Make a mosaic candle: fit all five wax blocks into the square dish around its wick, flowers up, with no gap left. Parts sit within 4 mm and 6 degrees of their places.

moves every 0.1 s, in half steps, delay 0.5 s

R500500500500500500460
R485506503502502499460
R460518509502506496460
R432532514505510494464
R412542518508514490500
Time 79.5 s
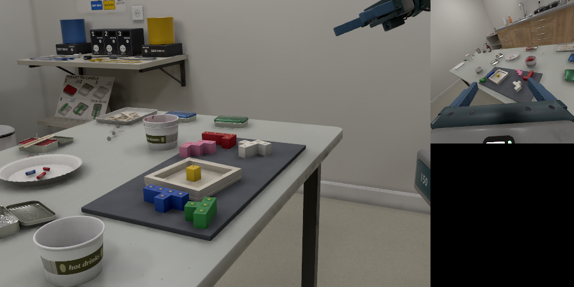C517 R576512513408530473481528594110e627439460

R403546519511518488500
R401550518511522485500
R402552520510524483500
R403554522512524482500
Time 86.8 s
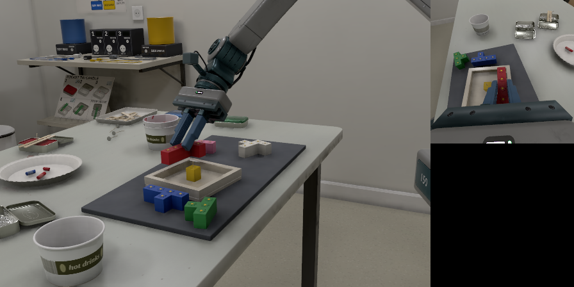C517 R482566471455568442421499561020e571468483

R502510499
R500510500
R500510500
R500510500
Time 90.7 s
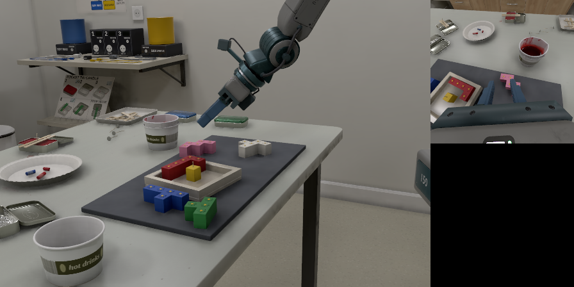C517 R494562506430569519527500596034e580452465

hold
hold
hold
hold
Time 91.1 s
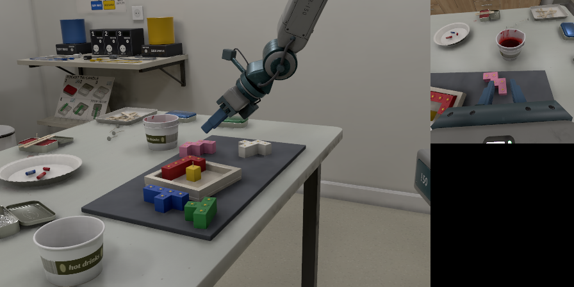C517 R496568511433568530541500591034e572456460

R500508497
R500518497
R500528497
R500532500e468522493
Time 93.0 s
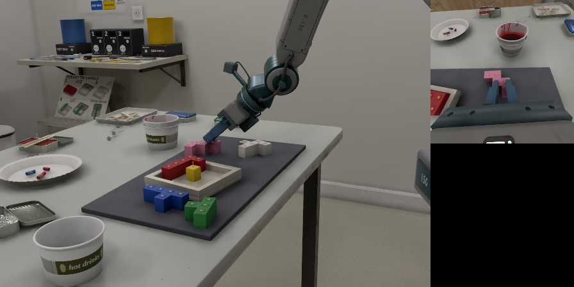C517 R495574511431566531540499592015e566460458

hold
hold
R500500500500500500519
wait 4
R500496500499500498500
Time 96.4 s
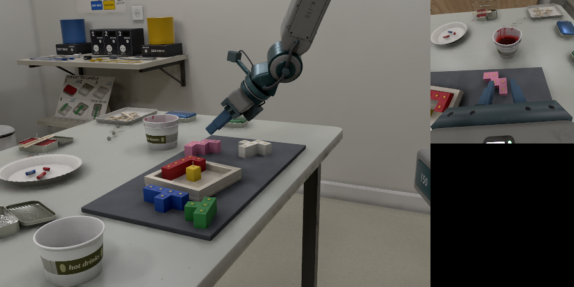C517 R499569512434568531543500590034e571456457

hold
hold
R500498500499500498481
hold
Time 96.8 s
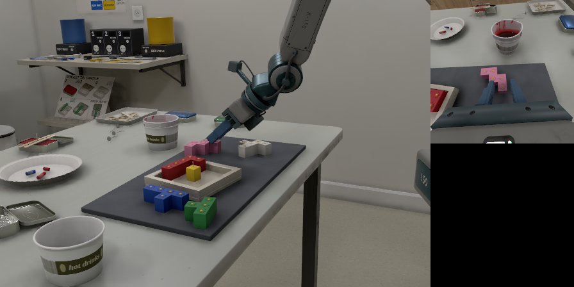C517 R499575512433568531543500590034e566460458

R498500501500500500500
R500502500
hold
R500500500500500500493
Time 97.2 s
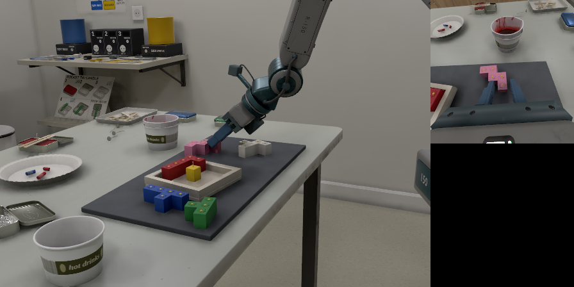C517 R499576512434568531543500590034e566460458

R500500500500500500504
hold
hold
hold
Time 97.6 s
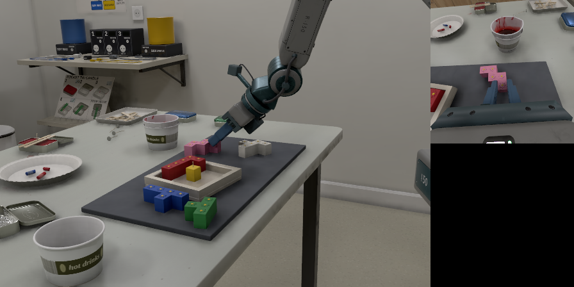C517 R499576512434568531543500590021e566460458

hold
R500474500
R499450496
R500430476500504500500
R502432450500508500500e537458428
R500444427500512500500e525466400
R500462412500514500500e516478394
R499482415500514500500e503494390
R500492420500512500500e495508381
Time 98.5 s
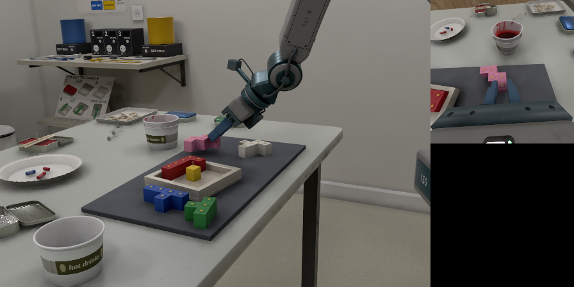C517 R499569511434568531543500590021e572455456

R499498422500512500500e492520371
R498498413500512500500e498526362
R500502410500512500500e506534362
R499510418503510500500e504540377
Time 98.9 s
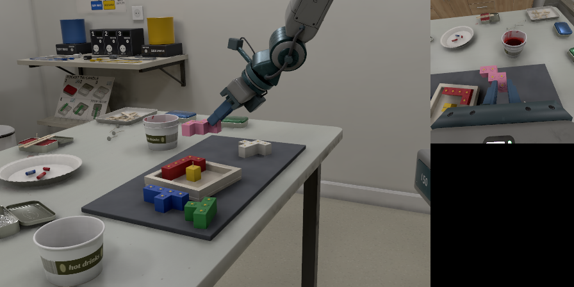C517 R499559496437568536550501587021e576450435

R498522435503508500500e499542405
R498530462e487540436
R500532483e482536461
R500520497e486520483
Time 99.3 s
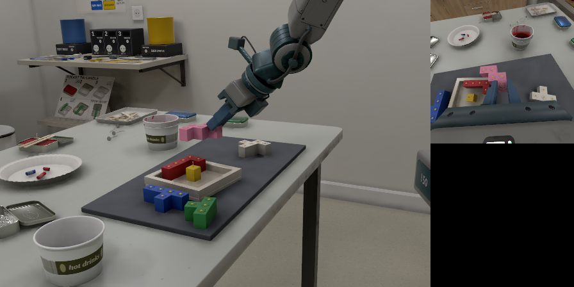C517 R499559479440569541557501582021e576454409

Re495508496
hold
hold
hold
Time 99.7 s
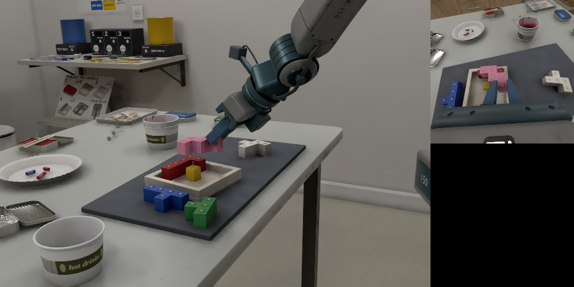C517 R499564468442568545561500579021e574462394

hold
hold
R500500500
R499504498
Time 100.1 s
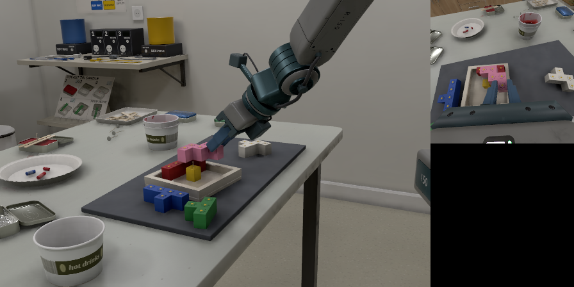C517 R499565468442568544561500579021e574463394

R498508497e493512490
R498510497e491516487
R499510498e491516487
R500510500e491516487
R500510500e491516487
R500510500e491516487
R500510500e492518489
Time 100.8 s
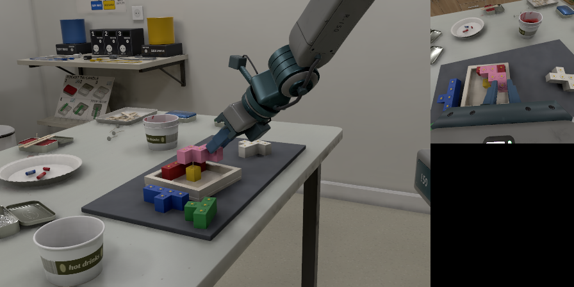C517 R499567467442568544561500579021e573465392

R500512500e492518489
R500512500e491518487
R500510500e492518486
R500510500e492518486
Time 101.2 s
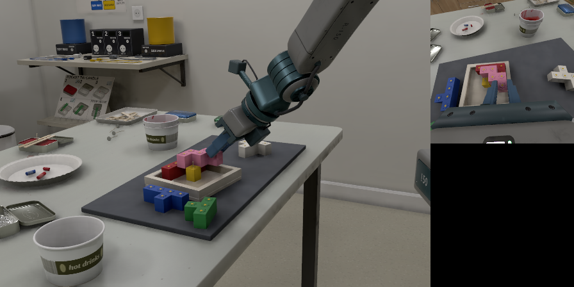C517 R499569467442568544561500579021e571468390

R500510500e492520486
R500510500e492520486
R501510502e492520486
R500508500e495518489
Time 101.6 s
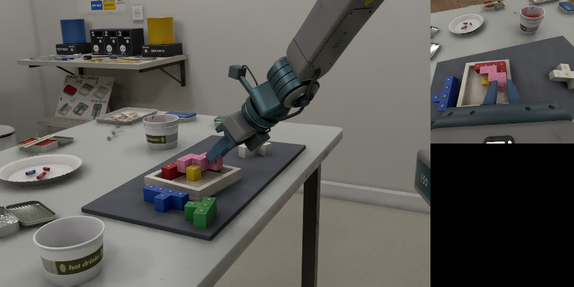C517 R499571467442568544561500579021e569471387

R500506500e495512493
Re498504497
hold
hold
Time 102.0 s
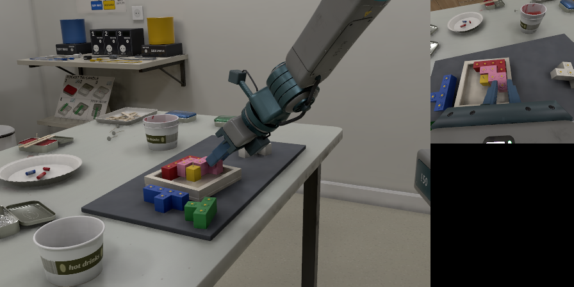C517 R499573467442568544561500579021e568475385

R500500500500500500514
R500500500500500500507
hold
hold
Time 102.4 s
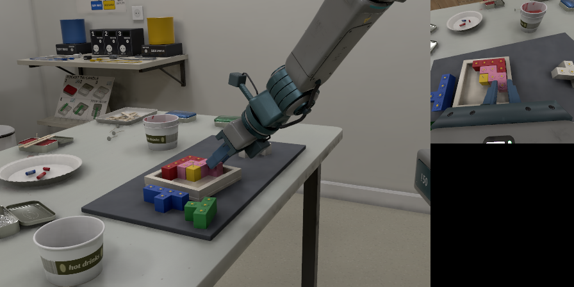C517 R499574467442568544561500579021e567477384

hold
hold
R500470497e521478502
R499442488498496501500e543452509
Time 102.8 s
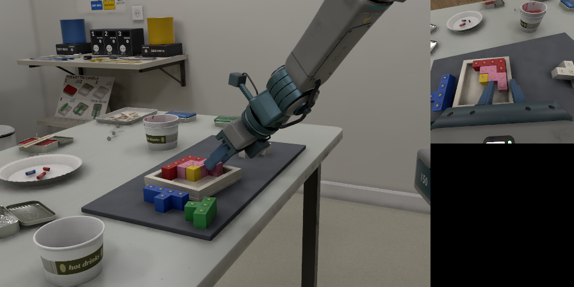C517 R499574467442568544561500579028e567477384

R497430453498488501500e567434509
R493444417499480498500e576438503
R488466389500474497500
R487484380499470498540
R487498377498468497540
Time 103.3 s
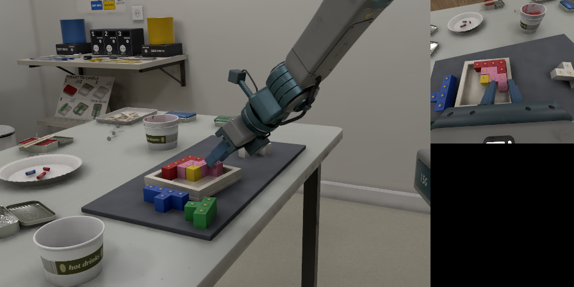C517 R498569466441568544560501580028e571472384

R488504379498470497537
R490514392499474498500
R491526411500480500500
R494536446500488500500
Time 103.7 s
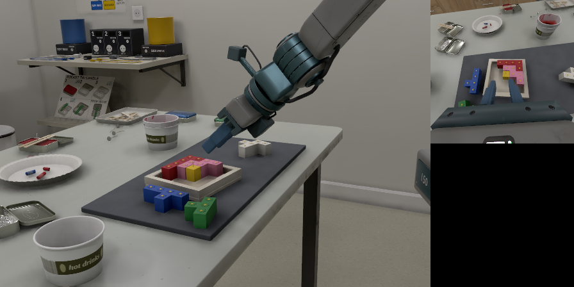C517 R497561447436569533546501589041e585463383

R496540473
R498528494
hold
hold
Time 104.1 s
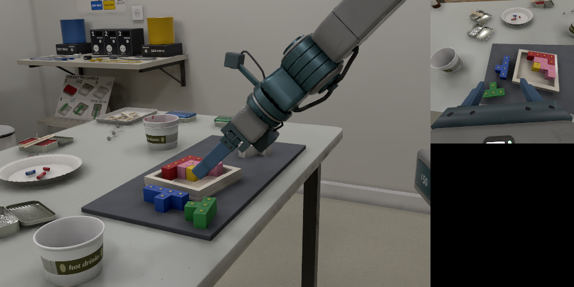C517 R495563425432570520529501596078e592464378

hold
hold
hold
hold
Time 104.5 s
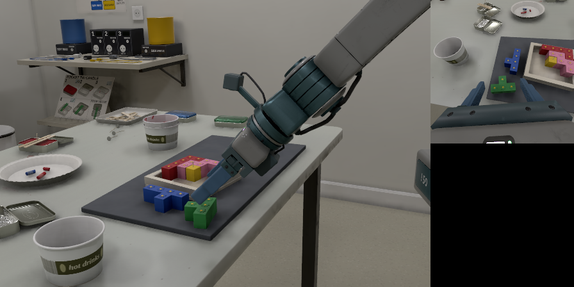C517 R494569421431570519527501596078e590469373

R498508501
R498520501
R497530500
R499532498
R500526500
R501518502
R501510502
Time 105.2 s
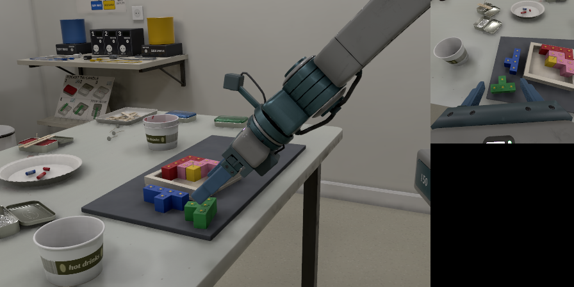C517 R494570421431570519527501596078e589471372

hold
hold
R500500500500500500481
hold
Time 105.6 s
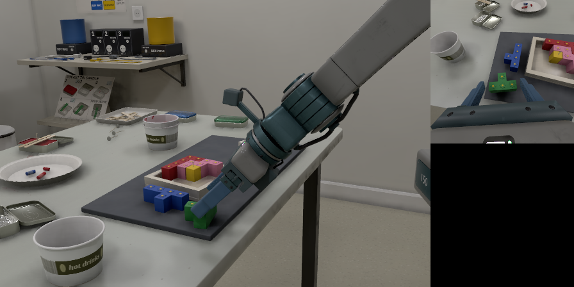C517 R494576421431570519527501596078e586477368

hold
hold
hold
R500500500500500500493
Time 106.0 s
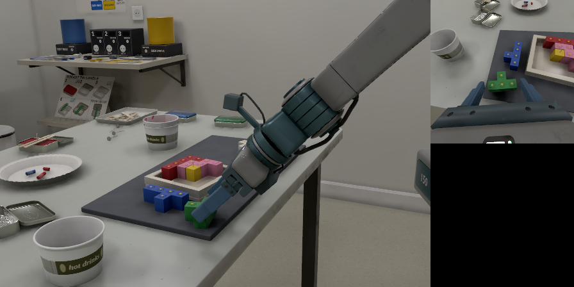C517 R494576421431570519527501596078e586477368

R500500500500500500504
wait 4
R500472500
R501446504
R505426528499508498500
R509428558499518498500
R514444586500528500500
R516466603500532500500
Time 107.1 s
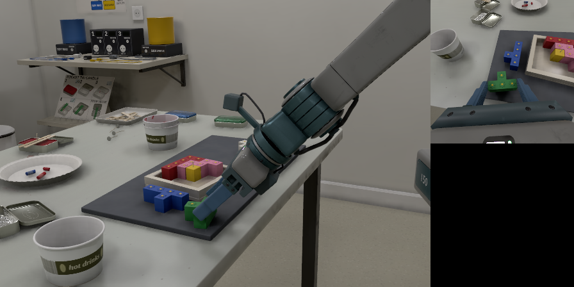C517 R494576421432570519527501596064e587476369

R518486609500534500500
R517498611500532500500
R516510596500528500500
R512520577502520499500
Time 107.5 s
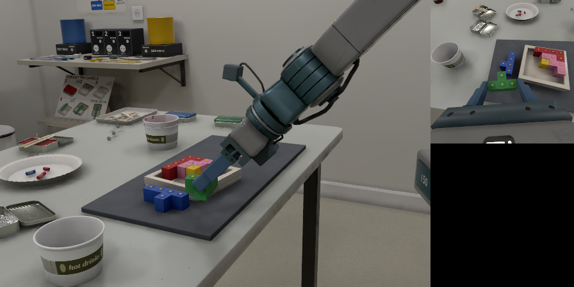C517 R495562428433571524534501594064e591461381

R507528549502512499500
R504532524
R502522506
R501510502
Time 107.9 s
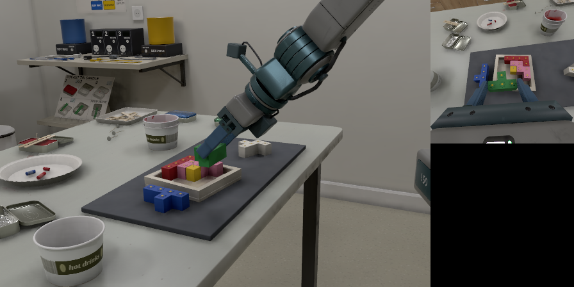C517 R499560450440571538555501584064e584460387

hold
hold
hold
hold
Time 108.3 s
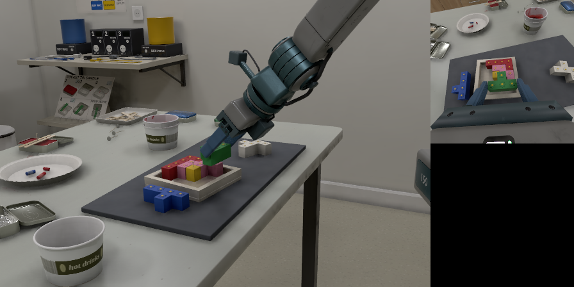C517 R500566459444571543561500579064e578466386

hold
R500502500501500502500
R500504500
R502508499
R501510502
R501512502e492522481
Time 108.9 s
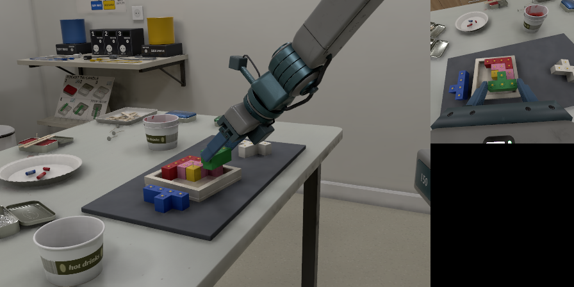C517 R500566459444571542561500580064e578466385

R500512500e491524480
R500512500e493522483
R500512500e493516490
R500512500e493514493
